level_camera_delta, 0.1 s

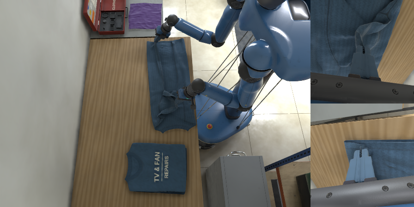R -38 1452 1106, -48 87 0, 87 48 4, 2. L 91 1387 603, -44 90 -1, -89 -44 -8, 2. Base. Camera 1499, -3 92 39, 100 3 0

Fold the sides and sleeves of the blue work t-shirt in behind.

R501505500500500502503 L510518501500500501498 B500500500
